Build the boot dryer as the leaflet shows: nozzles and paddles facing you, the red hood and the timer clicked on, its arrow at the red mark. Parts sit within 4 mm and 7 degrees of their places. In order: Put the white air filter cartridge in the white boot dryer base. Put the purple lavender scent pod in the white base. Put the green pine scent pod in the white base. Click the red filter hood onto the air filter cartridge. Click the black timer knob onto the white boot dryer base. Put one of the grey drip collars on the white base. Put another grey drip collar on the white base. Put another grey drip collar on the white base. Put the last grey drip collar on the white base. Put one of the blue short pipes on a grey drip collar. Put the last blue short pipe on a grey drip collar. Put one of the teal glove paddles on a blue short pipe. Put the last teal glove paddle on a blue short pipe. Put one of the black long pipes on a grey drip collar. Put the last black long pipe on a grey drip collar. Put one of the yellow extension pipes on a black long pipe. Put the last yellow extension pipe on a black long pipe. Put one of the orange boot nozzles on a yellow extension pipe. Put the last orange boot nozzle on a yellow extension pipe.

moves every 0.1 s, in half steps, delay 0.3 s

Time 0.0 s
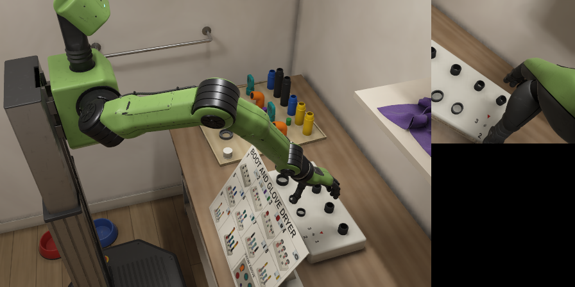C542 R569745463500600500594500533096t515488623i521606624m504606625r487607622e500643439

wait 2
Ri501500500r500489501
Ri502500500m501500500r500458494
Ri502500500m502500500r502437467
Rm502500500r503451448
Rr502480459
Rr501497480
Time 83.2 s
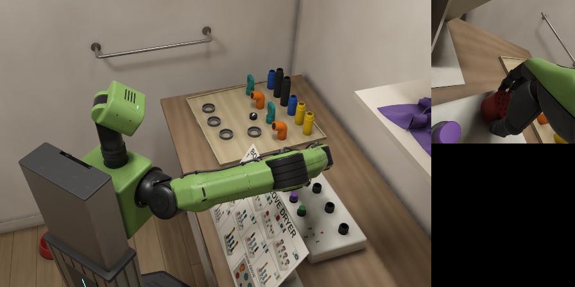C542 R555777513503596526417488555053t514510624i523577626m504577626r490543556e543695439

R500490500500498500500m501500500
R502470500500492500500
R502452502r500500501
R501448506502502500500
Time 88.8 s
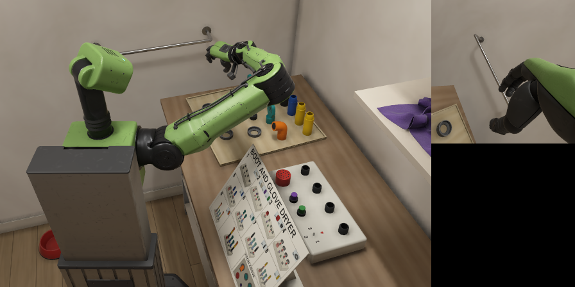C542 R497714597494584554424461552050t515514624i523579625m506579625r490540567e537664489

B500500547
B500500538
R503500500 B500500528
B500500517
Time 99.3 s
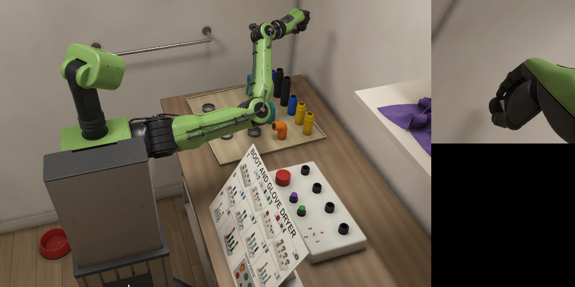C542 R579692628556562555554422533027t515524624i524566625m507566625r490543555e529723532

R482454509506480471500
R475462511503478470500
R468472514500474473500
R461482514498472474500
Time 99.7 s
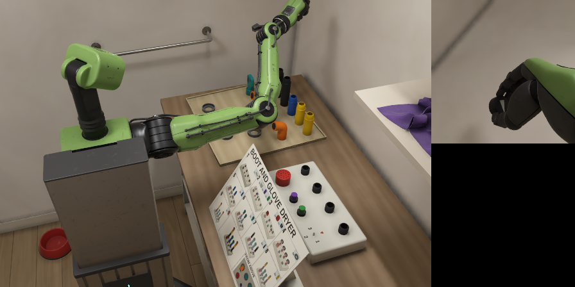C542 R578679629560544567529410532027t515524624i524566625m507566625r490543555e534717525

R453494517495472476500
R449506522493472478500
R448514523490472480500
R447524522487472482500
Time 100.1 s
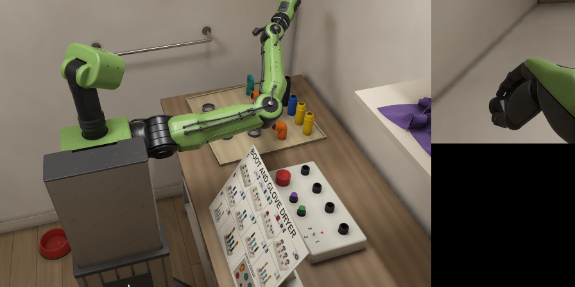C542 R570673632554532578504407536027t515524624i524566625m507566625r490543555e537710519

R445534520485470483500
R444542519484470485500
R443552517481470487500
R443560514477470489500
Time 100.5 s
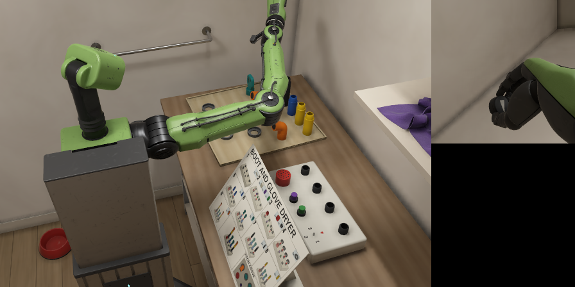C542 R558677638541532586481411542027t515524624i524566625m507566625r490543555e538705517

R445564510477472492500
R446568505477472492500
R448574501475472493500
R452578498472474496500
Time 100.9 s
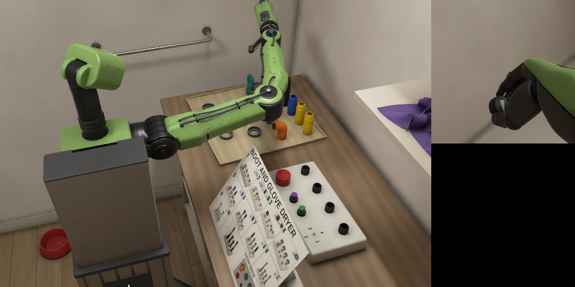C542 R545690641525542588463421548027t515524624i524566625m507566625r490543555e538700516

R455578493473478497500
R460574490473480497500
R469564488477482499500
R476550488483486500500
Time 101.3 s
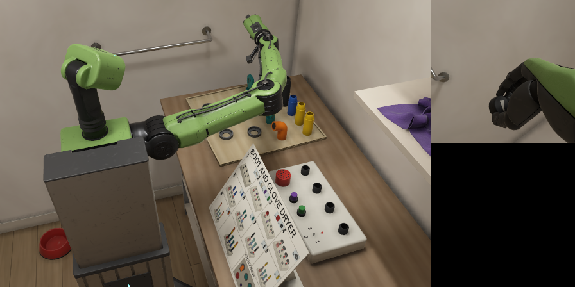C542 R533707641510557581449432554027t515524624i524566625m507566625r490543555e537696517

R487528492490494500500
Rt502515497m499493498
hold
hold
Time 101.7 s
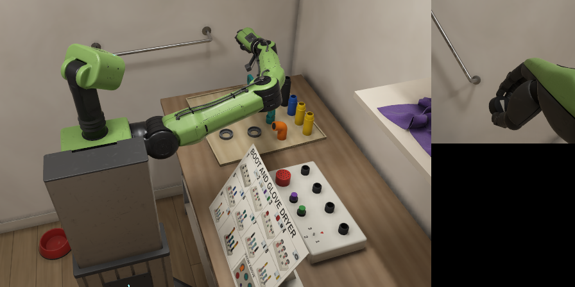C542 R527720638501569573442441557027t515524624i524566625m507566625r490543555e536694519

R490504497495494494500
R480512493491488487500
R471518491485482483500
R469522488483478480500
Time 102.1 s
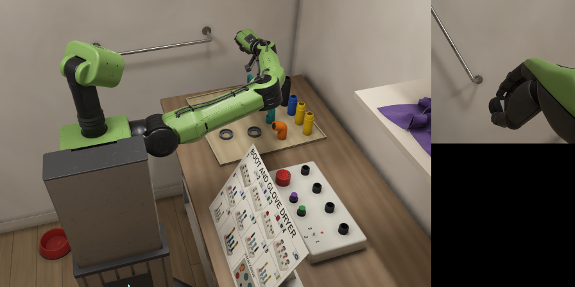C542 R526721638501569572442442557026t516524624i524566625m506566625r490543555e536693519

R472526488481478477500
R475522489481478477500
R476520488480478480500
R480518490481480481500
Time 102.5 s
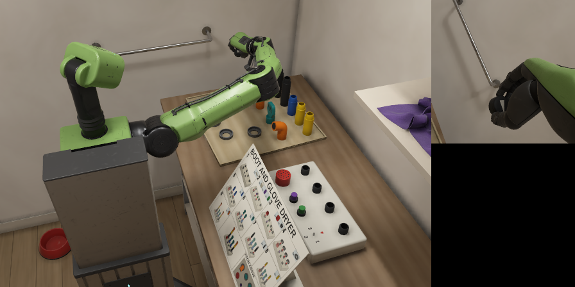C542 R521726636502577564427457553026t516524624i524566625m506566625r490543555e533687522

R486512495484484482500t500515496
R492508499488488487500
R496504498492494493500
hold
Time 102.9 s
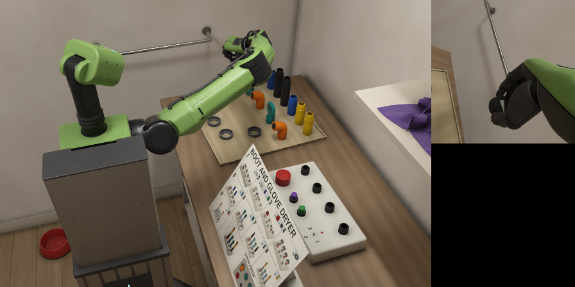C542 R516730633506584553414477546026t516524624i524566625m506566625r490543555e527678529

hold
hold
R498498501
hold
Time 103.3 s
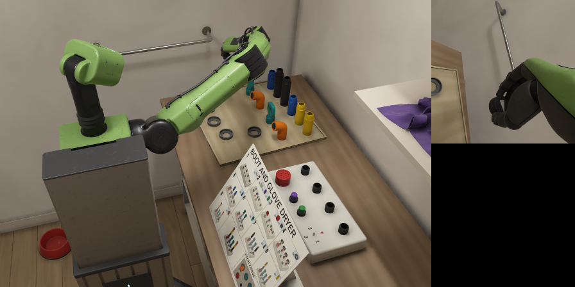C542 R516731633508587549411483543026t516524624i524566625m506566625r490543555e524675532

hold
R497500500
hold
hold
hold
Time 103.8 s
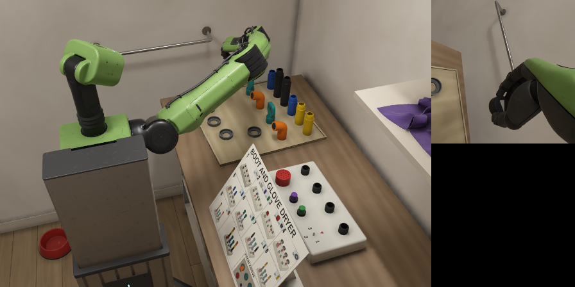C542 R515731633508587550411483543026t516524624i524566625m506566625r490543555e524675532

R500502500e500508500
R500510500e500516500
R500522500e500526500
R500534500e500534500
R500546500e502542499
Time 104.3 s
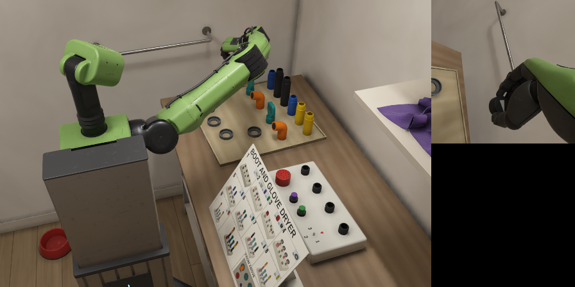C542 R515731633508587550411483543026t516524624i524566625m506566625r490543555e524675532

R500552500e502546499
R500550500e502546499
R498542501e500544500
R498542501e500542500
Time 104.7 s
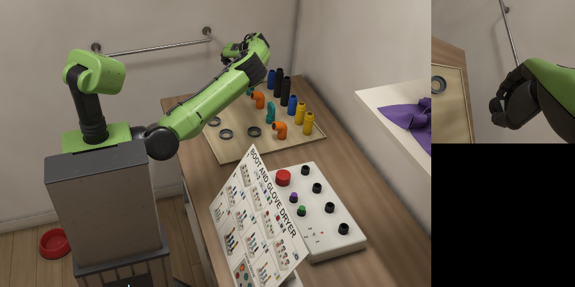C542 R515739633508587550411483543026t516524624i524566625m506566625r490543555e524683532

R500544500e500544500
R500544500e500544500
R500544500t499515496m501494498e500544500
R500544500e500544500
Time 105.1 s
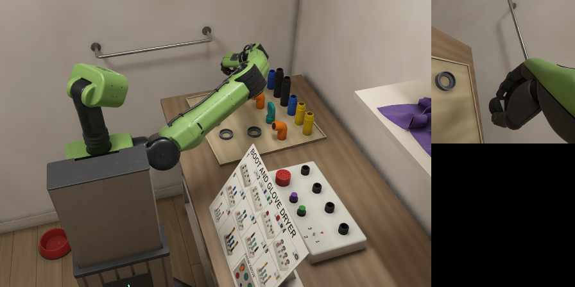C542 R515749633508586550411483543026t516524624i524566625m506566625r490543555e524693532

R500542500e500544500
R500542500e500544500
R498544501e500544500
R498540501e500542500
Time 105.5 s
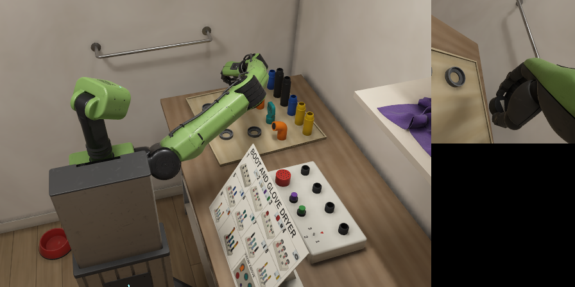C542 R515760633508587550411483543027t514524624i524566625m507567626r490543555e524703532

R500532500t502515496e497538500
R500518500e500526500
hold
hold
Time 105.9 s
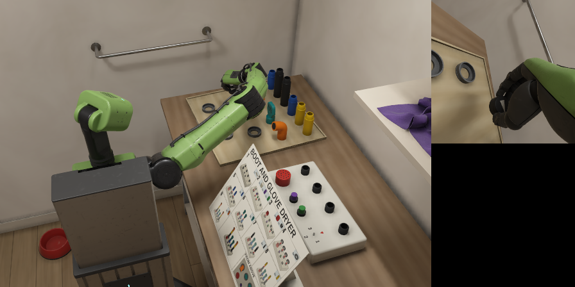C542 R515769633508587550411483543027t514524624i524566625m507567626r490543555e524713532

hold
hold
Rt503515496
R502504499499498498500
